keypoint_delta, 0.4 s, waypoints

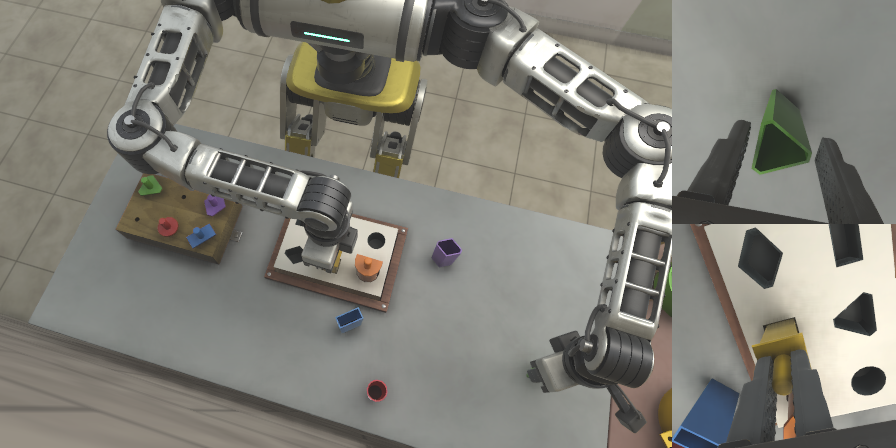R -35 792 262, 0 100 -1, 32 1 95, 12. L 329 817 64, 0 100 0, -96 0 -29, 48. Base. Camera 895, -3 93 37, 100 3 0

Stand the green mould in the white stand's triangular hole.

R500501499496500488504500515 L500505499509500502490500496 B500500500
